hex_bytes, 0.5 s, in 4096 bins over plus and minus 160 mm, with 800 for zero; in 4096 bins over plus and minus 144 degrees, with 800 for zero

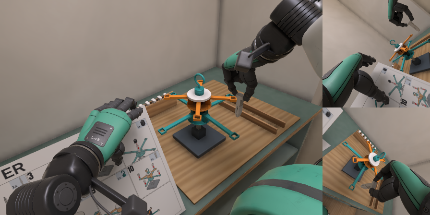R 169 286 444, 18 98 12, -55 0 83, 10, tips 15 27 124, 16 60 125, 7 45 63, -10 42 56, -22 42 51. L -100 298 333, 1 74 67, -38 62 -68, 96, tips 15 12 123, 21 -106 124, 4 -106 125, -13 -107 122, -28 -104 102. Base. Camera 565, -5 57 82, 100 9 0

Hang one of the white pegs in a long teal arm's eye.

88F7F2A65800800800FFF800800800800800800800800800800800800800800800800800800800800800000800800800800800800800800800800800800800800800800800800
